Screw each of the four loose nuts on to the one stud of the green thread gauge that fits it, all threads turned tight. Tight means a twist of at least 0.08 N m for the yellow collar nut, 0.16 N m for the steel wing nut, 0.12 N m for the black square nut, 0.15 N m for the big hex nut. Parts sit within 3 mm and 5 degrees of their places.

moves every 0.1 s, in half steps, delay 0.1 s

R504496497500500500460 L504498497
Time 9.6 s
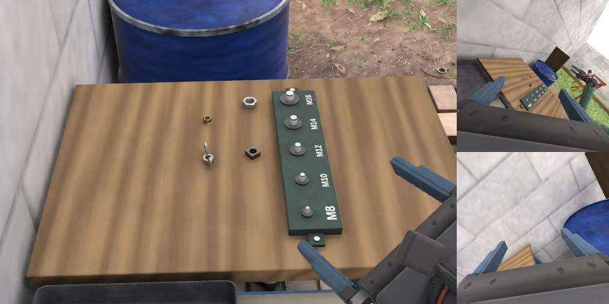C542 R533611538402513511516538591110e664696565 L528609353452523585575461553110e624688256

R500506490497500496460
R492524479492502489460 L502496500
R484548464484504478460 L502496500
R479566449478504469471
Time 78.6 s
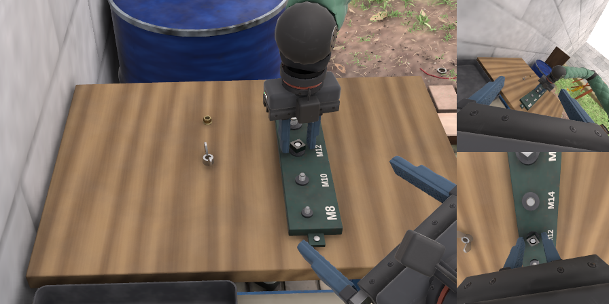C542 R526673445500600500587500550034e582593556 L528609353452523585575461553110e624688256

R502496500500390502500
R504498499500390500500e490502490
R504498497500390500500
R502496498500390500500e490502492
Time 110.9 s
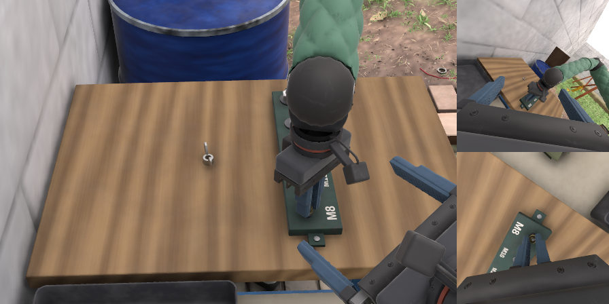C542 R527673410500600500420500439012e562572523 L528609353452523585575461553110e623688256

R502496500500540500500e494496487
hold
hold
R502498500500492500500
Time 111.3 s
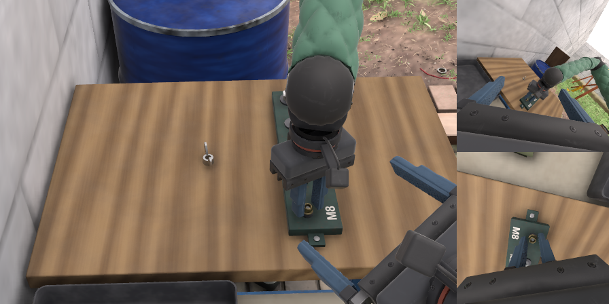C542 R527673410500600500411500454023e562571523 L528609353452523585575461553110e623688256

R502498500500454500500
R502498500500412500500e491518497
R502498500500392500500
R502496500500388502500e492520499
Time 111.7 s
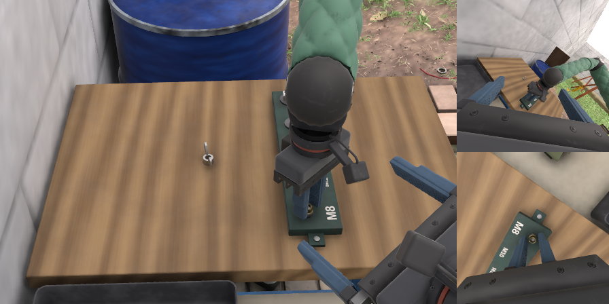C542 R527673410500600500447500415023e561574524 L528609353452523585575461553110e623688256

R504498499500388500500
R504496499500386500500e489524494
R502498500500388500500
R502496498500390500500e491518495
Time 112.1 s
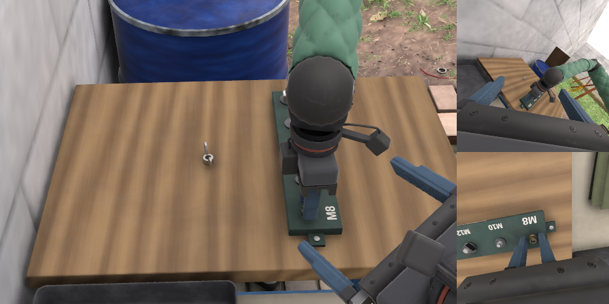C542 R527673410500600500537500407023e561578526 L528609353452523585575461553110e623688256

R502498500500388500500
R502496500500390500500e490518492
R502498500500388500500
R502496498500386500500e491514494
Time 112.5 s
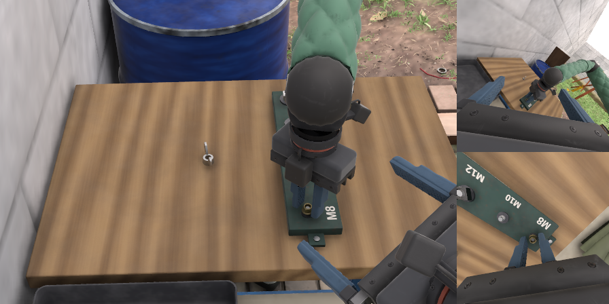C542 R527673410501600500593499465023e561581526 L528609353452523585575461553110e623688256

R502498500500390500500
R502496500500388502500e493512493
R502498500500388502500
R504496499500386500500e493512495
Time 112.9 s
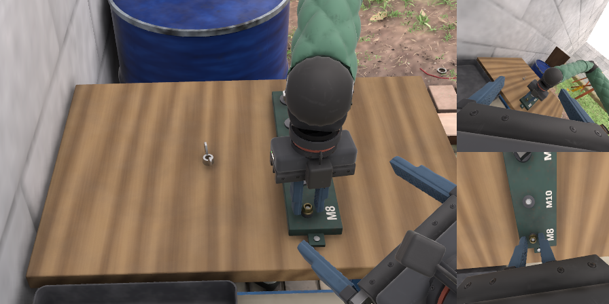C542 R527673410500600500589500546023e560583527 L528609353452523585575461553110e623688256

R504498499500388500500
R502496500500390500500e490518492
R502498500500390500500e493512493
R502496500500390500500
